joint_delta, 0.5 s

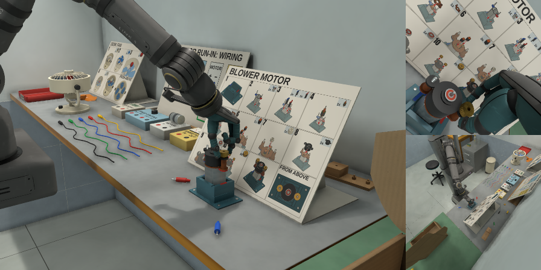R joints 38 31 1 103 54 25 -81, 496 -236 123, 0 0 -100, 100 -2 0, 13, tips 10 21 105, 16 57 106, 6 37 61. Torso joints 572. Base. Camera 2 -854 411, 55 78 -30, 81 -58 -1

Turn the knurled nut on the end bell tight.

R500500500500500500500487t497516499i505484498
